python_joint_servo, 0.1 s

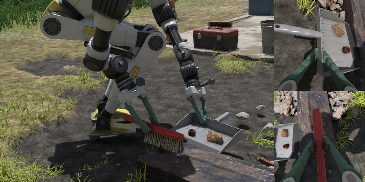R joints 12 56 -77 102 72 -34 -97, 149 -486 199, 44 -31 -84, -70 -71 -11, 35. L joints 70 -13 -94 36 -8 -10 -123, 422 -225 83, 13 -62 -78, -77 -55 31, 2. Torso joints 24. Camera 30 -1643 724, 6 95 -32, 99 -9 -6
right.servo_j([0.217, 0.972, -1.346, 1.786, 1.258, -0.600, -1.693])
right.gripper.move(0.035)
left.servo_j([1.219, -0.223, -1.635, 0.636, -0.146, -0.170, -2.141])
left.gripper.move(0.002)
torso.move(0.024)

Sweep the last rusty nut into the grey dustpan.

right.servo_j([0.207, 0.978, -1.345, 1.780, 1.260, -0.599, -1.667])
right.gripper.move(0.026)
left.servo_j([1.213, -0.226, -1.635, 0.638, -0.149, -0.154, -2.140])
left.gripper.move(0.000)
